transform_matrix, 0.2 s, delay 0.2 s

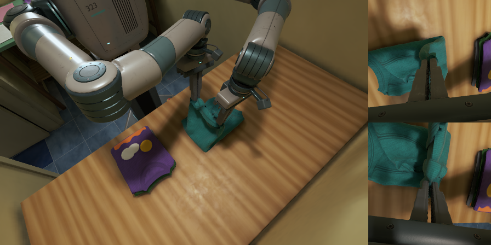R 467 70 970, 16 -23 -96, -5 -97 22, 6. L 611 63 971, -11 -21 -97, -2 -98 22, 4. Base. Camera 804 -192 1540, -43 23 -87, 64 76 -11
right matrix: 0.985 -0.053 0.164 0.467 -0.014 -0.974 -0.226 0.070 0.171 0.221 -0.960 0.970; gripper: 0.006
left matrix: 0.994 -0.021 -0.112 0.611 -0.044 -0.976 -0.213 0.063 -0.105 0.217 -0.971 0.971; gripper: 0.004
base: 0.000 0.000 0.000

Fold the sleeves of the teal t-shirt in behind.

right matrix: 0.984 -0.055 0.167 0.464 -0.004 -0.956 -0.293 0.108 0.176 0.287 -0.942 0.934; gripper: 0.004
left matrix: 0.993 -0.021 -0.112 0.607 -0.052 -0.957 -0.285 0.102 -0.101 0.289 -0.952 0.935; gripper: 0.002
